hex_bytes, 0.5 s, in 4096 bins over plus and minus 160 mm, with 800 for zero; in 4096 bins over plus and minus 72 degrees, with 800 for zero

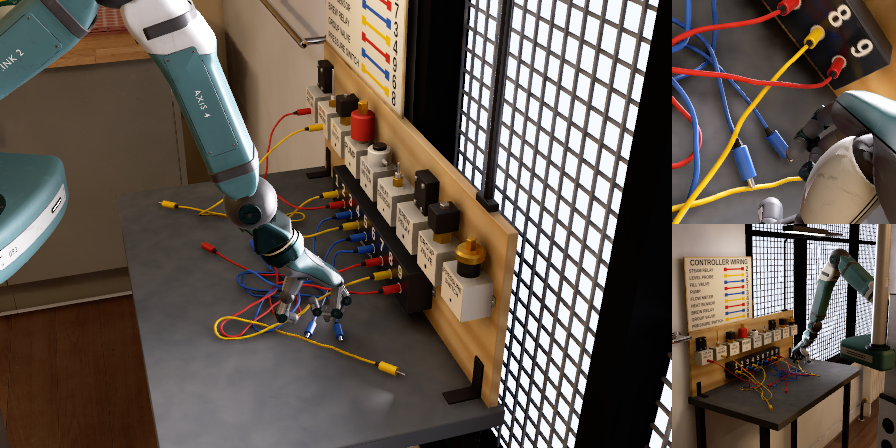R -41 775 1037, -11 98 -16, 95 15 27, 25, tips 17 18 107, 17 73 108, 6 43 74. Base. Camera 808, 0 50 87, 100 0 0

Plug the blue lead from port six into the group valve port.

7E491081A77A8648B2D6F80B8168038037CD80380080080B800800800
